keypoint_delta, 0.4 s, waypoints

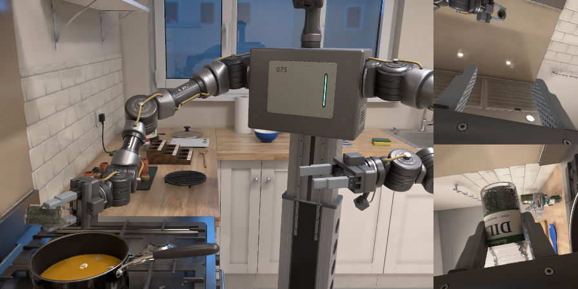R -345 361 759, -44 -6 -90, -10 99 -1, 42. L 207 286 806, -99 4 -14, 14 0 -99, 70. Base. Camera 1496, 0 26 97, 100 -1 0

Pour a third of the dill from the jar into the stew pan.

R500500500500508501502491501 L500500500 B500500500
